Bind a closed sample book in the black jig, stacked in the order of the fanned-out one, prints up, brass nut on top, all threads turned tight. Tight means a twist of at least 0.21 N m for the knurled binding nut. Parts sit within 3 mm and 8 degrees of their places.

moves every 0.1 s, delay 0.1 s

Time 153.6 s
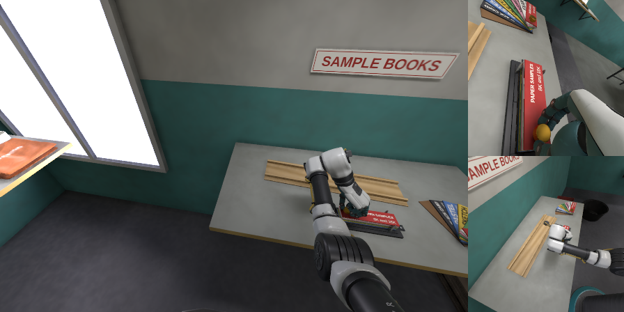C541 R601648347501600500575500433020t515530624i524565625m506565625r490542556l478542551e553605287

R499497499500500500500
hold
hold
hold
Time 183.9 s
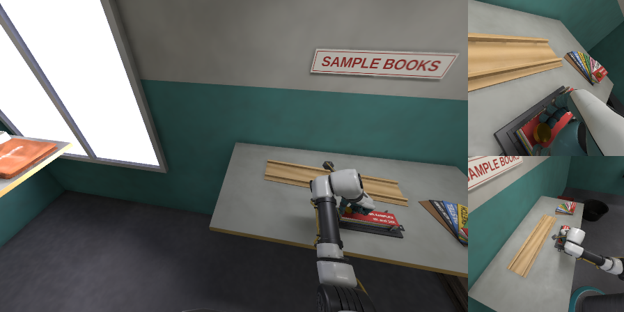C540 R601649347500600500596500529032t514524624i524571625m506569625r490541562l479539556e553624267

Rr500500502
Rt501500500
Rr500500502l500500502
hold
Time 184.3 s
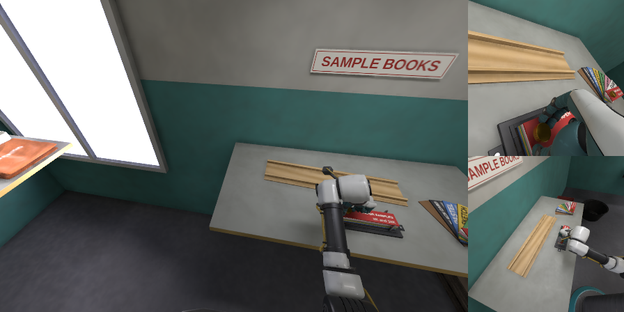C540 R601648347500600500589500546030t515524624i524570625m506569625r490541565l478539558e555626263

hold
Rr500499500l501500501
R499499499
hold
R499499499
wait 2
R499499500
R499500500
R499500500
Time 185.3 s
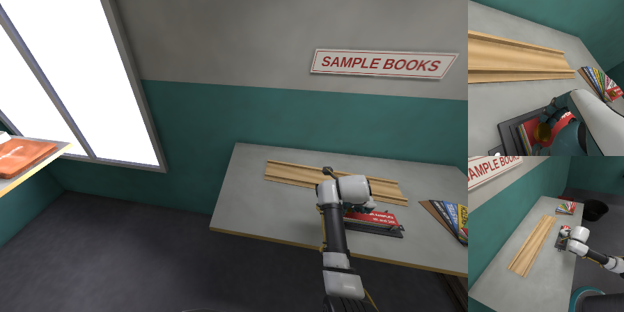C540 R601649347500600500589500545030t515524624i524569625m506569625r490540566l479539560e555626263

R499500500
R499500500500499500500
hold
hold
Rt500505500i500496500m500495500
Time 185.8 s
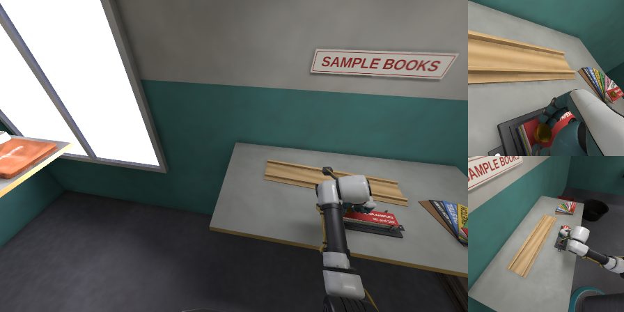C540 R602649347500600500589500546030t515524624i523569625m506569625r490540566l479539560e555626263

hold
Ri500496500
Rt500505500i500495500m501500500
Rt500505500i500501500
Rt500501500i500499500m500499500
Rt501513496i499493498m499493497r500501499l500500499
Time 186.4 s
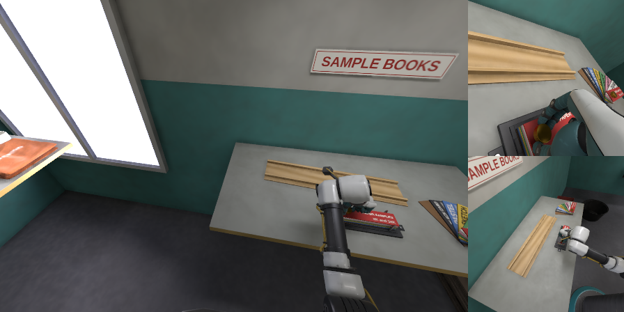C540 R602649347500600500589500546024t515528625i524567626m507567626r490540566l479539560e555626264

Rt502525491i498486496m499486495r500500497l500500497
Rt504534485i498481493m499482492
Rm500484493r500500497
Rm500484493r500500497l501501498
Rt503533486r500500497l501501498
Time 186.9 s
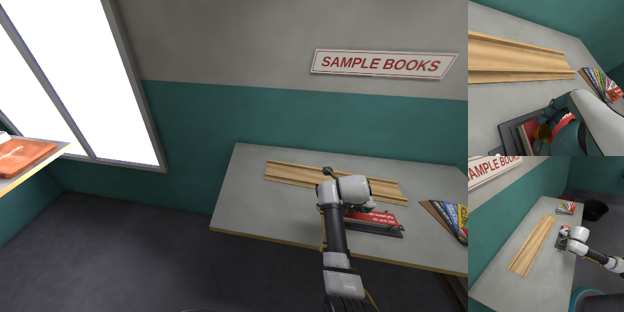C540 R602649347500600500589500546019t516530624i525564625m506564625r490540563l479539557e555626263

R498500500500504500500r500500497l501501498
R498500500500511500500r500500497l500500498
R497500500500516500500
R498500500500519500500i496483494r500501497l500500498
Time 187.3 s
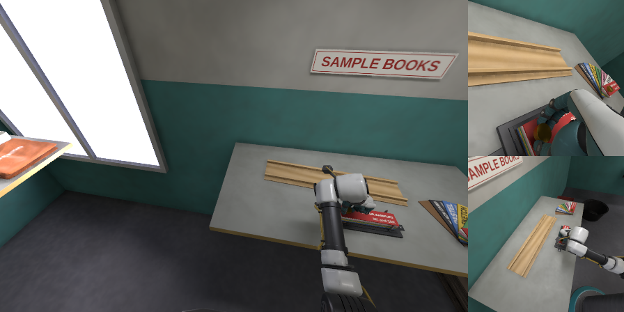C540 R602649347500600500593500538018t514530624i525563625m507564625r491540559l479540554e554625265

R498500500500516500500
Rt508533486m498482492l500501498
hold
Rt511533486r499501499
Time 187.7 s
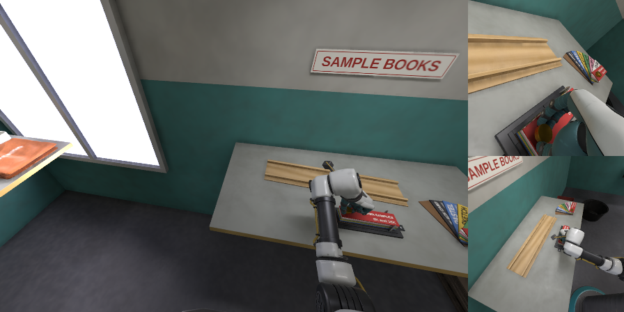C540 R601649347500600500598500522018t511531624i524563625m507565625r491541557l479541552e552623268

hold
R499500498500501500500
R499500498500506500500t511533486r500502499l500501499
R499500498500511500500
R499500498499510500500
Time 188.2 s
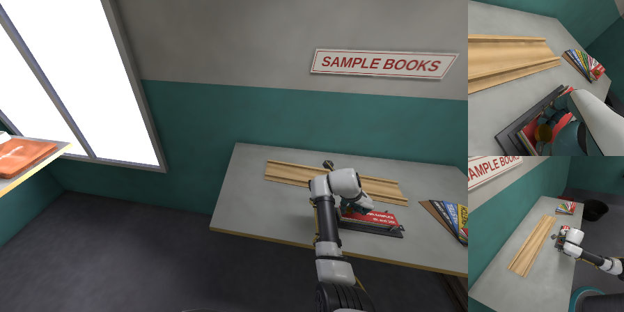C540 R601649348500600501598500518018t511531624i524563625m506565625r490542556l478542551e552623269

Rt512533485
hold
hold
hold
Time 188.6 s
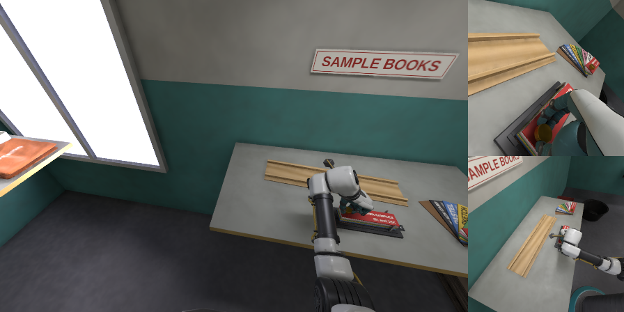C540 R602649347500600500599500512018t512531624i524563625m506564625r490543555l478542550e552622271

hold
Rt512533485i496483494
R499500498500503500500
R499500498500508500500
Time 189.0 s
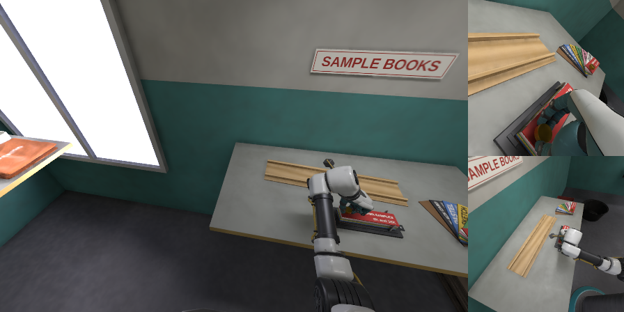C540 R602649347500600500599500511018t513530624i524563625m506564625r490543555l478542550e552622271

R498500498500509500500
hold
hold
hold
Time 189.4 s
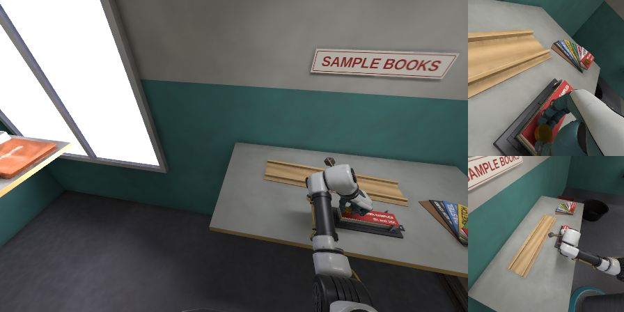C541 R601649347500600501600500504018t513530624i524563625m506564625r490543555l478542550e551621272

R499500497499503500500
R499500497499504500500t513533485
hold
hold
R499500497500503500500
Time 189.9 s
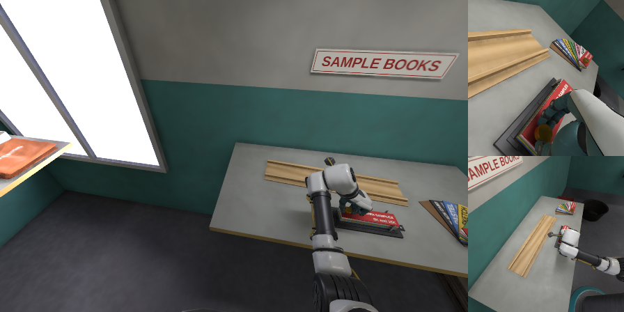C541 R601649347501600500600499502018t513530624i524563625m506564625r490543555l478542550e551620272

R499500497500504500500
hold
Rt514534485
hold
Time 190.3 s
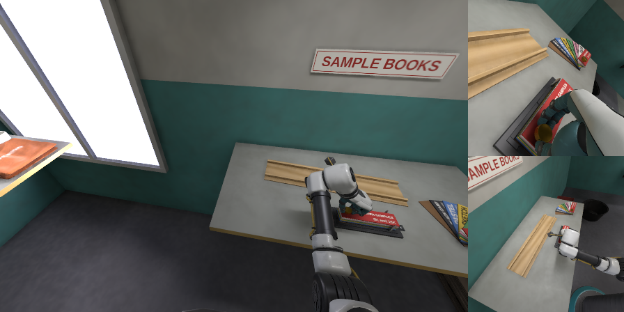C541 R601649347501600501600499499018t513530624i524563625m506564625r490543555l478542550e551620273

hold
R499498499500500500500
hold
Rt515534484
hold
R499498499500500500500
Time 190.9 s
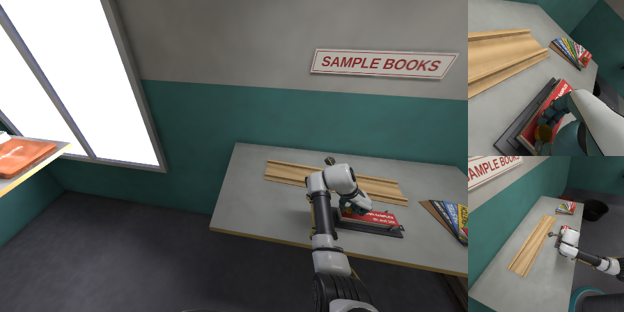C540 R601649347501600501600499501018t514530624i524563625m506564625r490543555l478542550e551620273

hold
hold
hold
R499499498499499500500t510525491i498487496m499487495
R499500497499494500500t503507498i499496499m500496499
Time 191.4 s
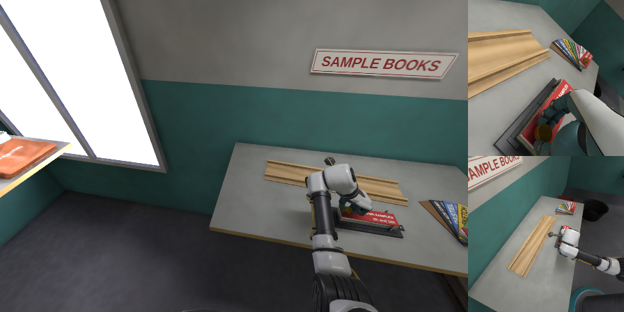C540 R601649347500600501600500502019t515530624i524563625m506564625r490543555l478542550e551620272

R499499496500485500500t500499500i500501500m500501500
R499499496500476500500t500497500i500503500m500503500
R499499497500471500500t500494500i500505500m500506500
R499498499500471500500i499506500m500506500r500499502l500499501
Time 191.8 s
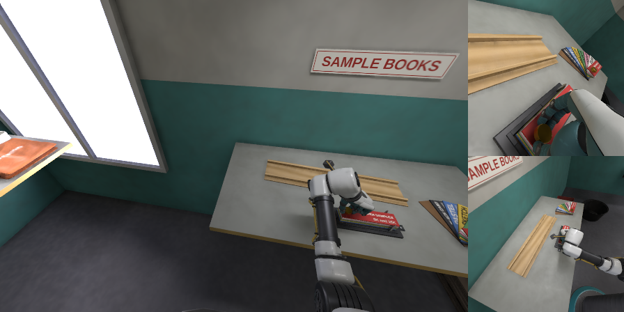C541 R602649347501600500598499520023t515528624i524565625m506566625r490543555l478542550e552623268

R499498499500481500500i499505500m500503500r500498506l501498505
Rt500499500m501500500r500498505l501497505
R498498500t500501500i501500500m500498500r500498507l501498506
Ri501499500m500499500
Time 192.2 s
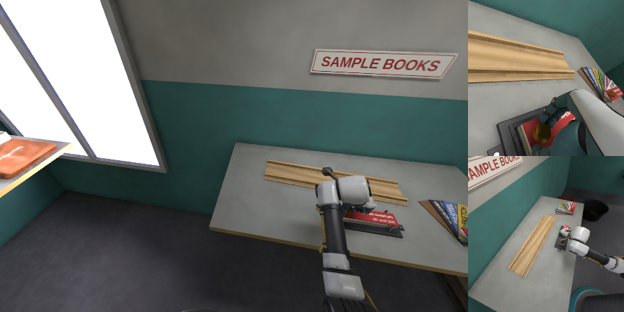C540 R601649347500600500589500546032t515523624i523571625m506571625r490541560l479540554e554626263

Rr500499504l500500503
Ri500499500
R499499500r500500502l500500502
R498500500
hold
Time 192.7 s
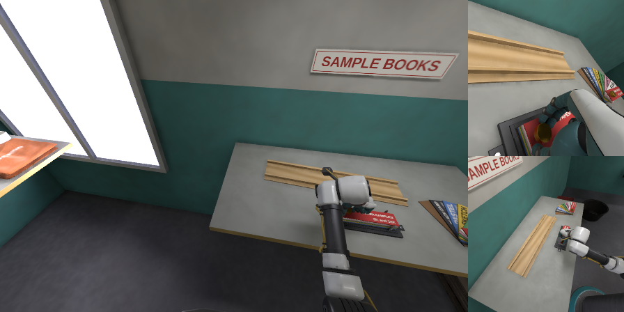C540 R601649347500600500589500546030t515524624i524569625m506569625r490540565l479539559e554626263

hold
hold
Rt500504500i500495500m500495500
hold
Ri500495500m500495500
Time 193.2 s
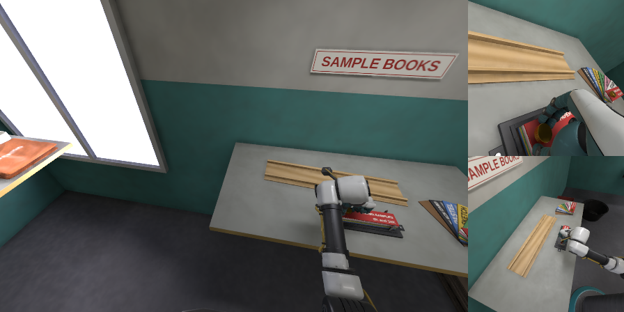C540 R601649347501600500589499546027t515525624i524568625m506567625r490540566l479539560e554626263

Rt500504500i500499500m500500499
Rt500504500
Rt500505500
Rt501511497i499492498m500493498r500500499l500500499
Rt503523492i498485496m500486496r500500497l501500497
Rt504532486i497480493m499481493
Rr500500497
R499500499t504533486m499482493r500500497l501501497
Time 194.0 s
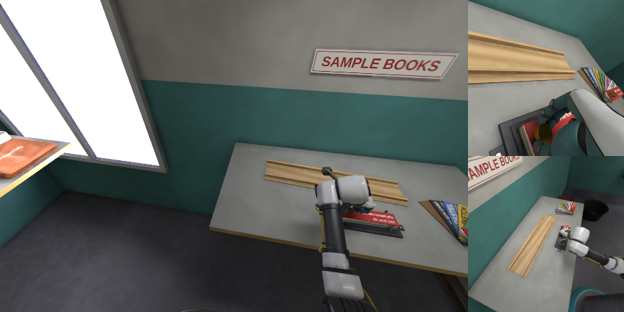C540 R601649347500600500589500546019t515530624i524563625m506565625r490540564l479539557e554626263

Rr500500497
R499500499500504500500m500482492r500500497
R499500498500511500500r500500497l500500498
R499500498500516500500
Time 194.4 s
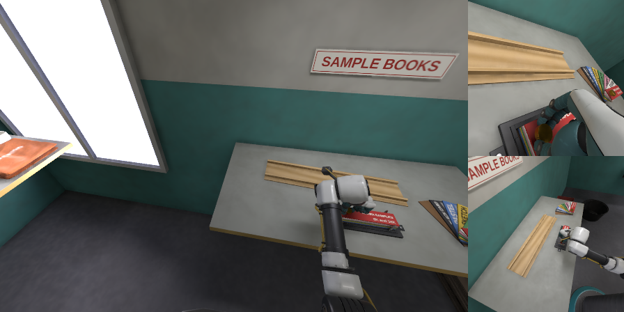C540 R601649347500600500590500543019t514530624i524563625m506565625r491540560l479540554e554626264

R499500498499519500500r500501497l500500498
R499500498499516500500
R499500497
R499500497500503500500t508533486r499501499l500501499
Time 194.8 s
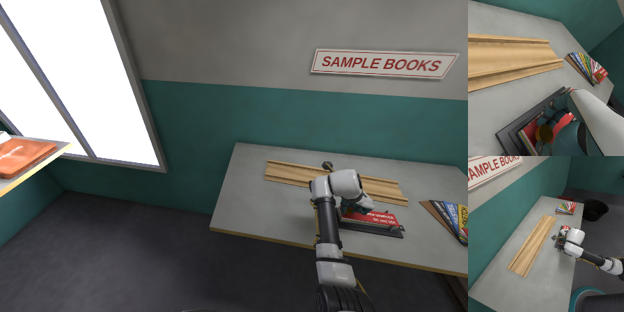C541 R601649347500600500597500523018t511531624i525562625m506566625r491541557l479540552e552623268

hold
hold
R499500497500507500500t509533485r500501499l500501499
R499500496500511500500
R499500496500510500500
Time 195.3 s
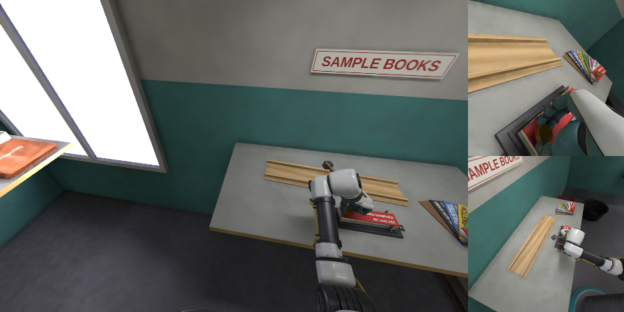C540 R601649347500600500598500520018t512531624i525563625m506565625r490542557l479541551e552623268

hold
R499500497499502500500t511532486i496483494r500501500
hold
hold
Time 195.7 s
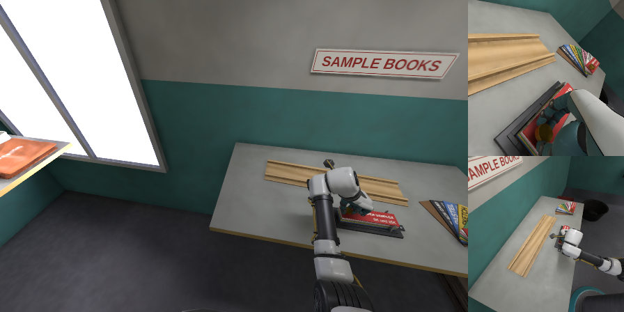C541 R601649347500600501599500512018t511531624i525562625m506565625r490542556l478542551e551622269

R499500496499505500500
R499500496499508500500t512532486m499481492
R499500496499507500500
hold
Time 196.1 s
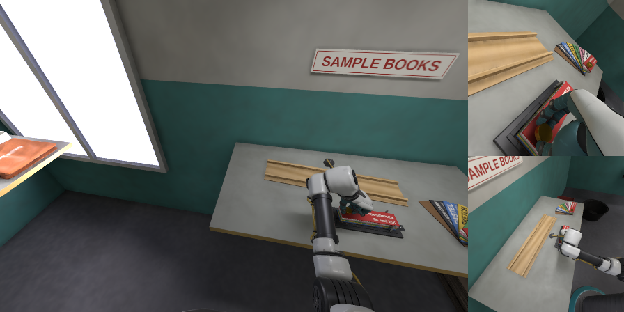C541 R601649347500600500600499507017t511531624i525562625m506565625r490543556l478542551e551621271

Rt513532485
hold
hold
R500500496500503500500t513532485i495482493
R500500496500505500500
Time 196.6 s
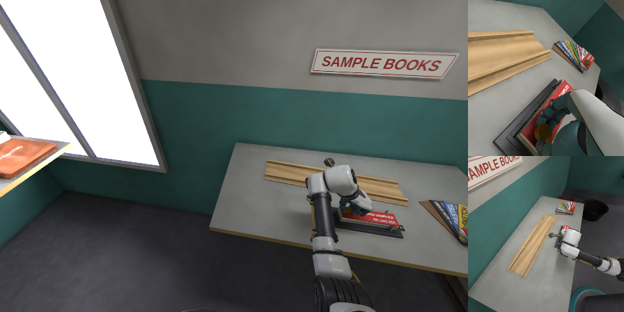C541 R601649347501600500600499505017t512531623i526563625m505565625r490543556l478542551e551621271

hold
R499500496
R499500496499502501500t514533485
hold
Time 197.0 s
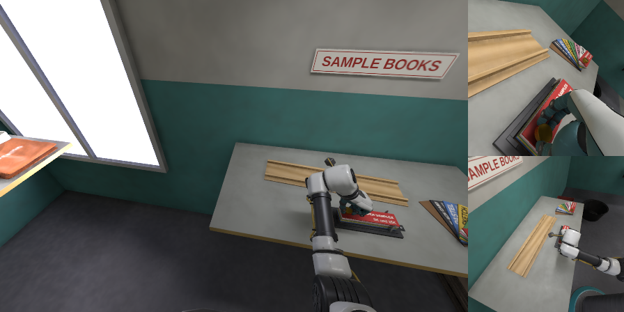C541 R601649347501600501600499502017t512531624i524563625m505564625r490543556l478542551e551621271

hold
R499500496499503500500
hold
R499500496499503500500
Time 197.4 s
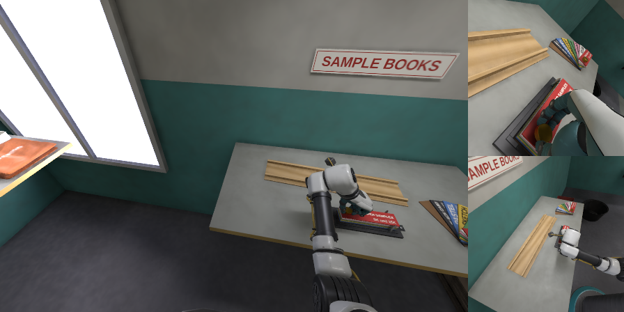C541 R601649347500600501600500501018t512531624i524563625m505564625r490543556l478542551e551621272

hold
hold
R499498499500500500500t515533485i496481493
hold
hold
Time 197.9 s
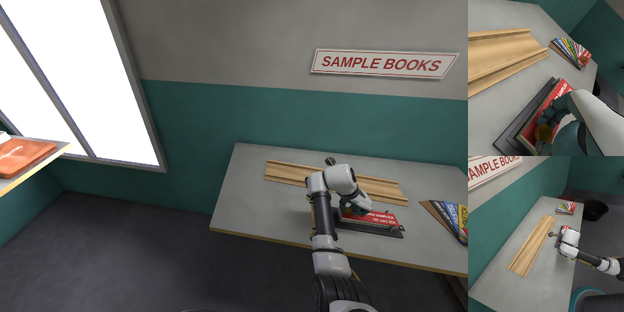C541 R601649347500600501600500501018t513531624i524563625m505565625r490543556l478542551e551621272

hold
R499498499500500500500
hold
hold
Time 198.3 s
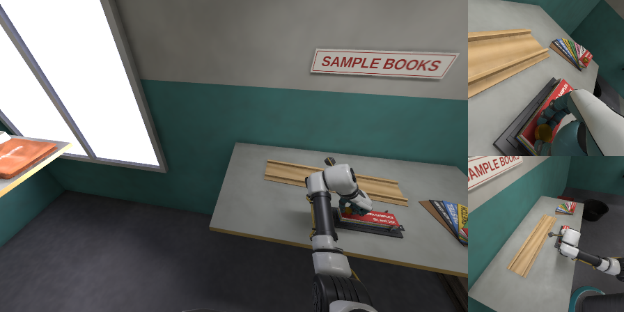C541 R601649347500600501600500502018t514531624i524563625m505564625r490543556l478542551e551621272

hold
R499498499500500500500
hold
hold
hold
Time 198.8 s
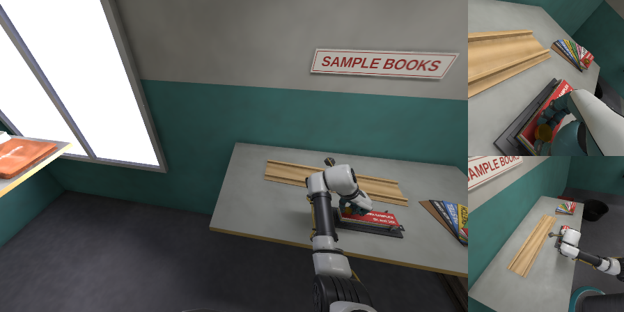C540 R601649347500600501600500503019t514530624i524563626m505565625r490543556l478542551e551621272

hold
Rt507519494i497489497m501490496
Rt501502500i500499500m500499500
Rt500498500i500502500m500502500
Rt501496500i500504500m499504500
Rt501491499i500509499m500509499r500499502l500499501
Rt501483499i500517499m501516499l500499503
Rt500487500i499515499m501511500r500498506l500498506
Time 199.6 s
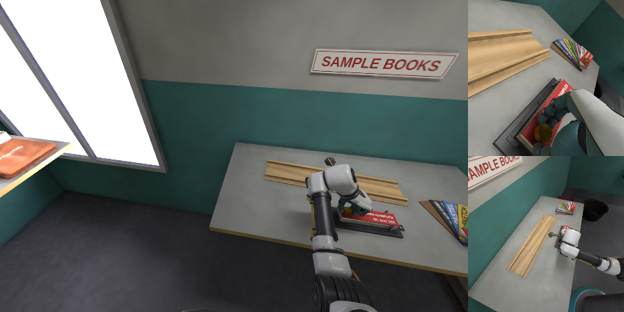C540 R601649347500600501600500503032t515524624i524570625m504571625r490542557l478541551e551621272

Rt500493500i499508500m501505500r500499504
Ri499500500l500499502
Rm501499500r500500502l501500502
hold
Rr500500502
R499495498500502500500r500500502l500500502
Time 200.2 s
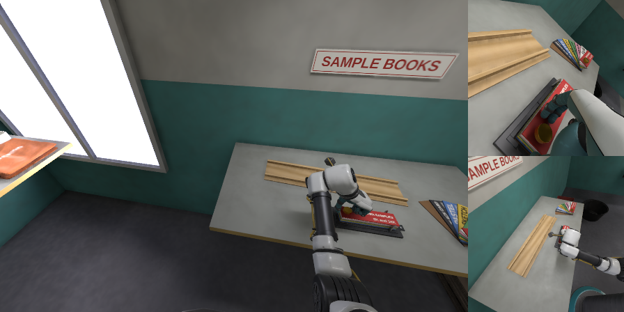C540 R601649347500600501600500502051t515514624i523580625m506579625r490541563l479539557e551621272

R499489496499504500500
R499482495499502500500r500500502
R499475496499497500500
R499470496500492500500r500499501
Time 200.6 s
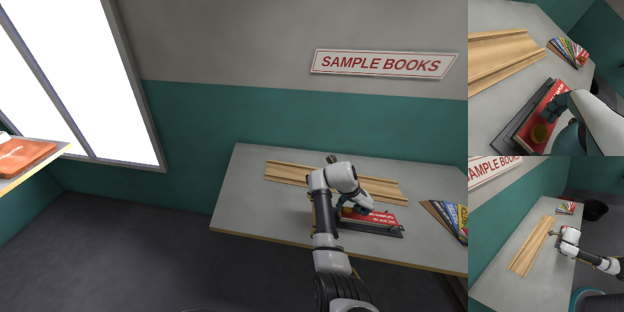C540 R601646346500600500600500499051t515514624i523579625m506579625r490541565l478539559e551620273

R498467495500486500500
R497468491500481500500
R497469489500479500500
R497470488500479500500
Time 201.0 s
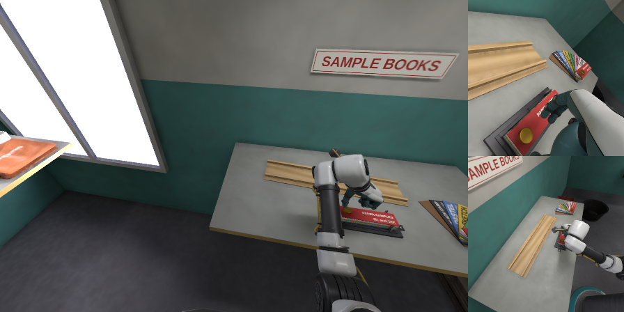C540 R601634344500600500599500516051t515514624i523579625m506579625r490540566l478539559e553621272

R497472488500481500500
R497476489500484500500
R497481492500487500500
R497487494500491500500
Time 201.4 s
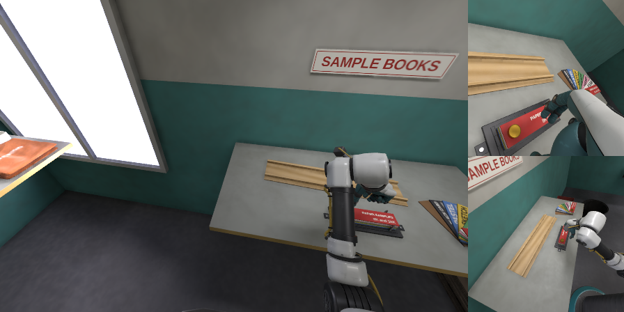C540 R600624340500600500591500541051t515514624i523579625m506579625r490540566l478539559e556622269

R498492497
R498496498
hold
hold
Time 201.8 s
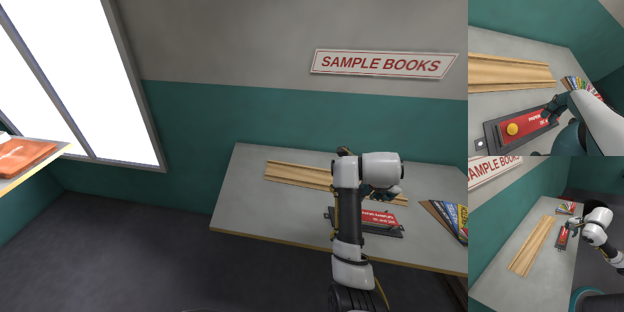C540 R600621339500600500587500549051t515514624i523579625m506579625r490540566l478539559e558622268

hold
hold
hold
hold
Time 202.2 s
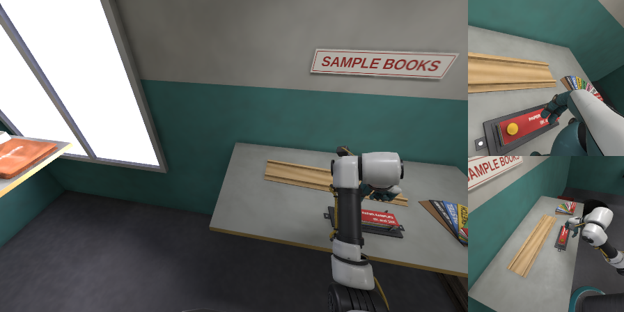C540 R600621339500600500587500549051t515514624i523579625m506579625r490540566l478539559e558622268

hold
hold
hold
hold
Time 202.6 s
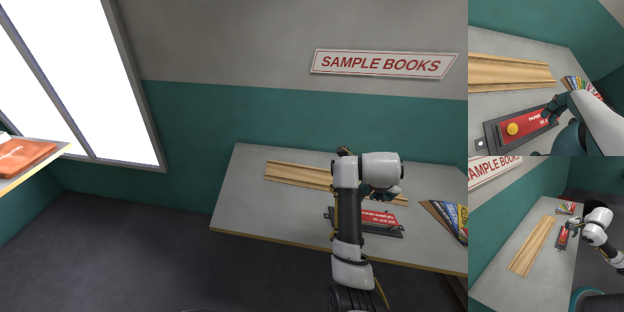C540 R600621339500600500587500549051t515514624i523579625m506579625r490540566l478539559e558622268

done
